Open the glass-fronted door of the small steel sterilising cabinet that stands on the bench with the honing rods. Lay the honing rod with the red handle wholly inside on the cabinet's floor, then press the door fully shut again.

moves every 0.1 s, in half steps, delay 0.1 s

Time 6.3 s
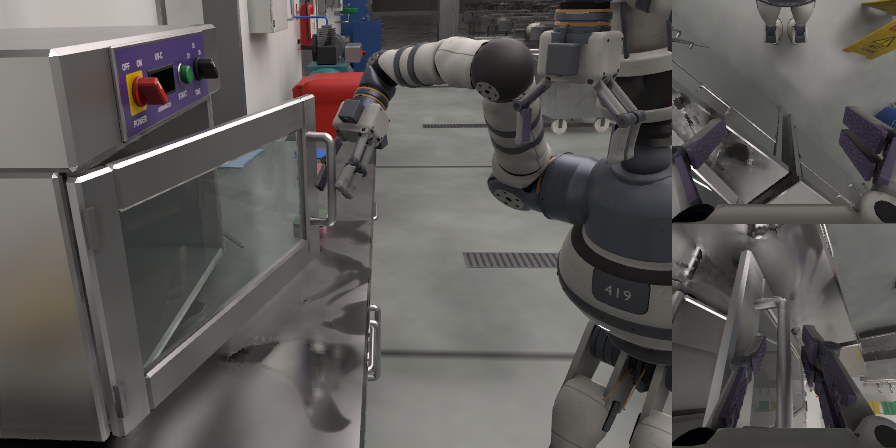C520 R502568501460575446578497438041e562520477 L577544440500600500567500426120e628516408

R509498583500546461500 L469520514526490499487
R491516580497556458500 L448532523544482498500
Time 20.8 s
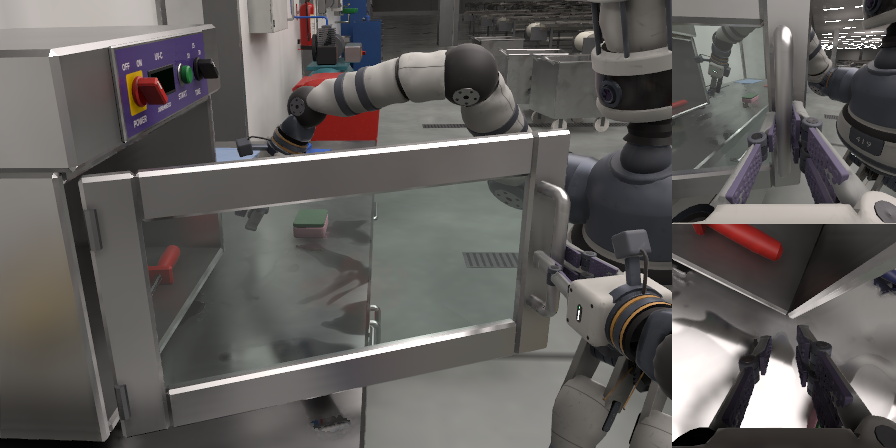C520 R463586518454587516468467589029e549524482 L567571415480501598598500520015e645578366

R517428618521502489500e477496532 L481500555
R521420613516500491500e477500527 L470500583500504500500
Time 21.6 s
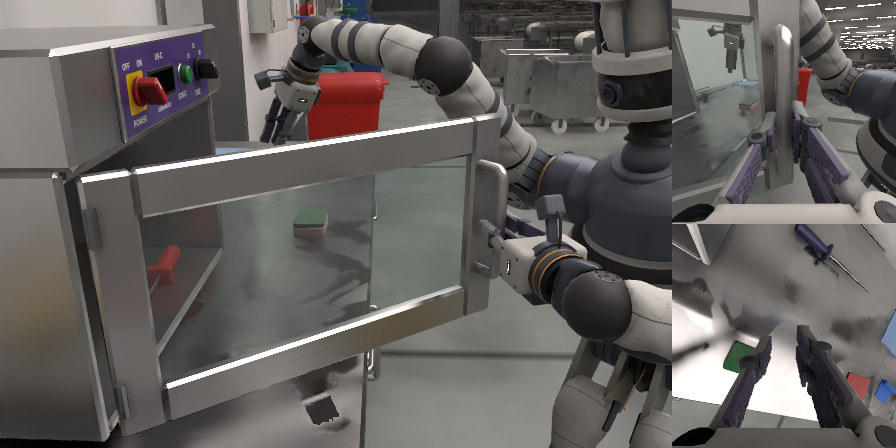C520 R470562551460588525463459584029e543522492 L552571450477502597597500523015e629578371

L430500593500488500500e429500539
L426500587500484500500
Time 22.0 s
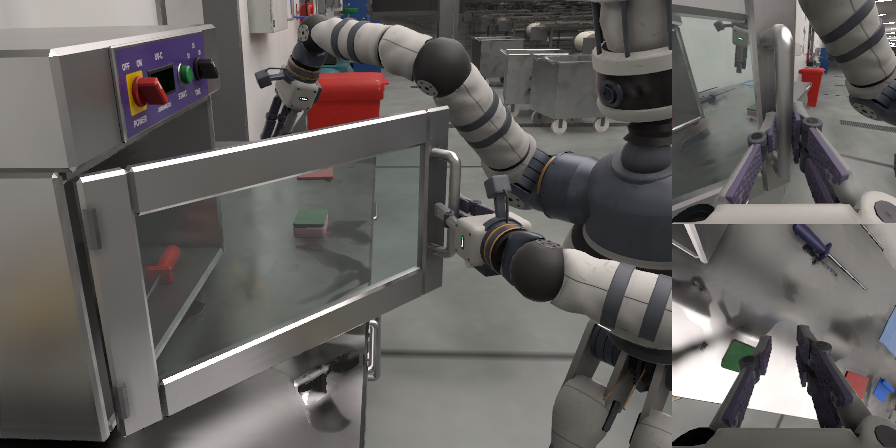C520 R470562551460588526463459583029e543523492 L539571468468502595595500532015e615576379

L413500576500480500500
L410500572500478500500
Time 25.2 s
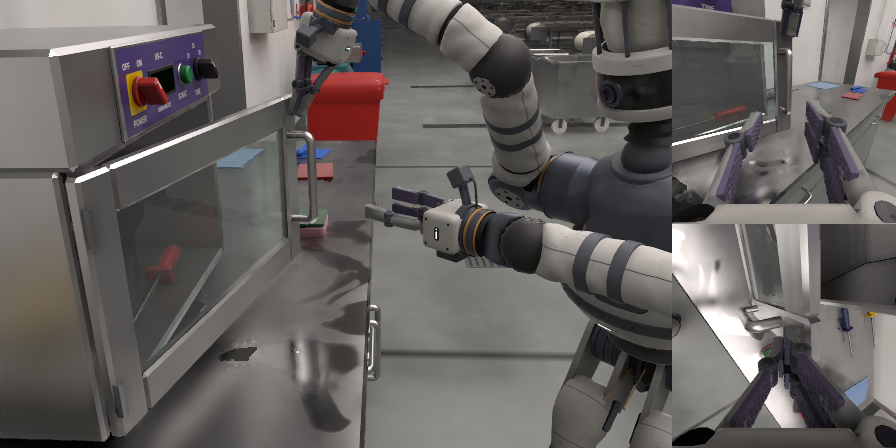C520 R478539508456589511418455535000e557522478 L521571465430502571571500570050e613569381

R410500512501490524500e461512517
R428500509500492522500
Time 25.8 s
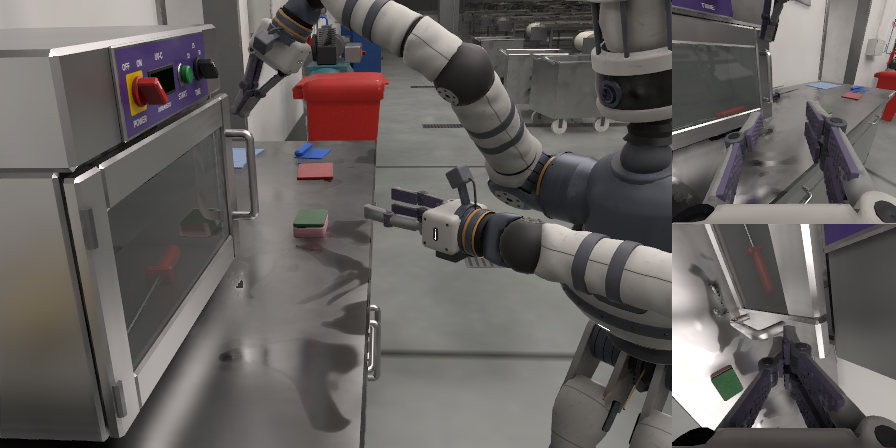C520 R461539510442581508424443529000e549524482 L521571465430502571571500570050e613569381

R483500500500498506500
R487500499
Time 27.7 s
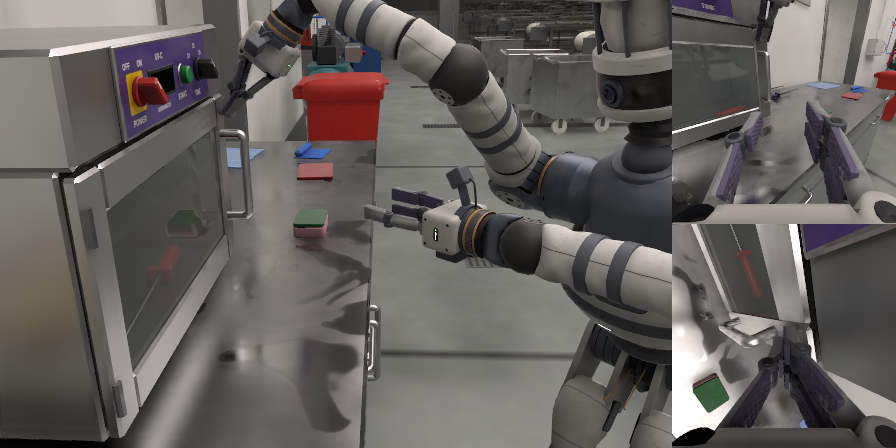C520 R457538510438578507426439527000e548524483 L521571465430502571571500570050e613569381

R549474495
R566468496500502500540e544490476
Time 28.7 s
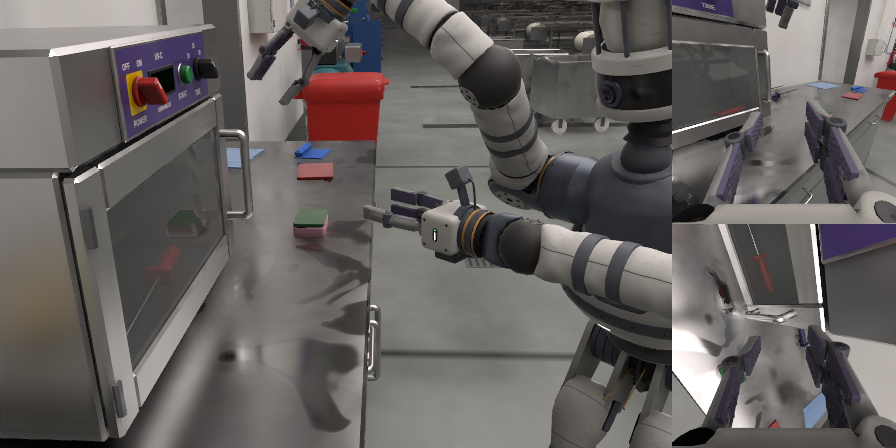C520 R476529508437577507426438527053e558524475 L521571465430502571571500570050e613569381

hold
hold
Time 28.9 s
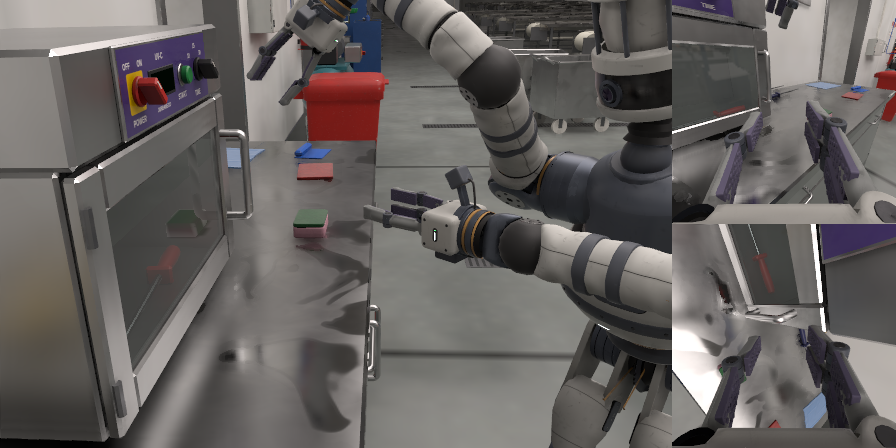C520 R476529508437578507426438527053e558524475 L521571465430502571571500570050e613569381

hold
hold
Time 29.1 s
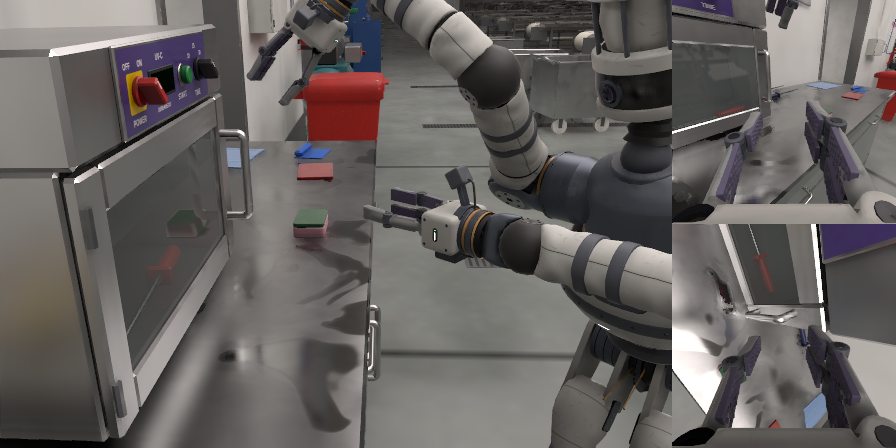C520 R476529508437578507426438527053e558524475 L521571465430502571571500570050e613569381

hold
hold
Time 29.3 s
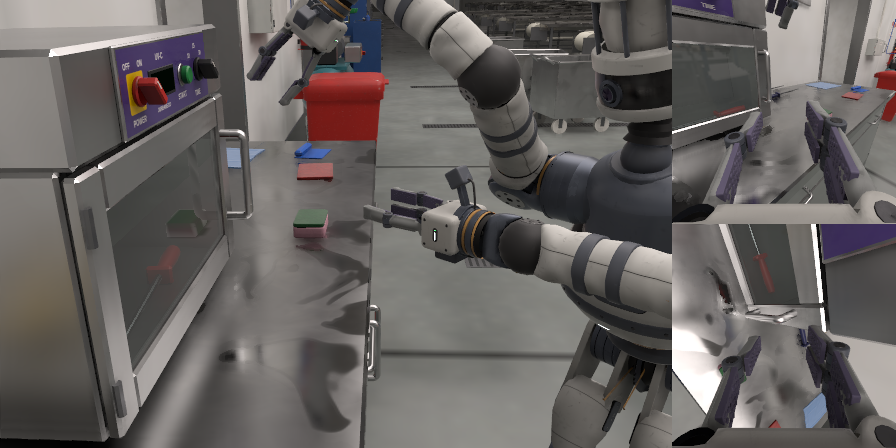C520 R476529508437578507426438527053e558524475 L521571465430502571571500570050e613569381

hold
hold
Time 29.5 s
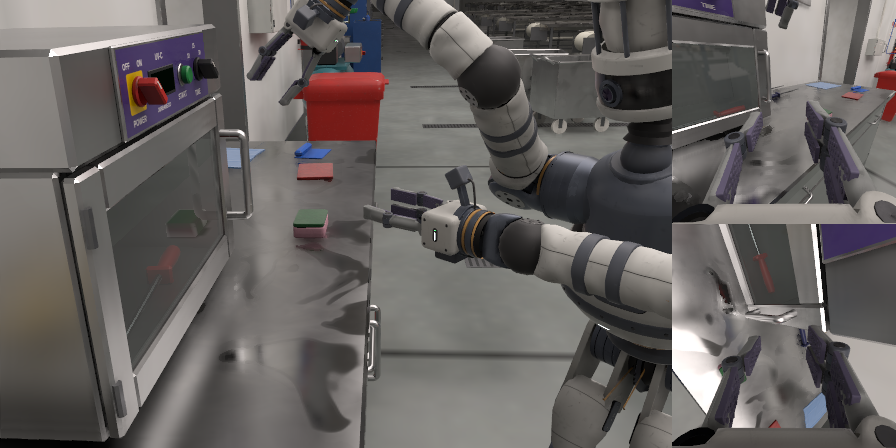C520 R476529508437578507426438527053e558524475 L521571465430502571571500570050e613569381

done
